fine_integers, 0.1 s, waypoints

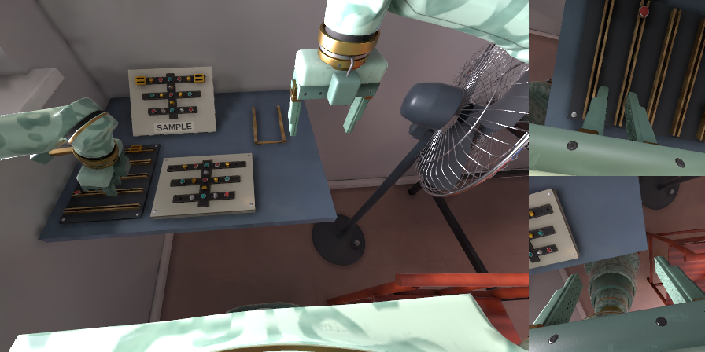R 421 -127 242, 0 0 -100, 0 -100 0, 90. L 444 344 55, 1 33 -95, 100 0 1, 22. Base. Camera 147 -5 506, 55 -4 -83, -8 -100 0
42124,-12727,24231,31403,-9,-39,8981,44416,34396,5523,-20442,-20456,-3510,2177,0,0,0

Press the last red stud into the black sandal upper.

42168,-12712,24131,31431,76,-130,8981,45343,41710,5480,-20480,-20444,-3664,2177,-49,-30,-5
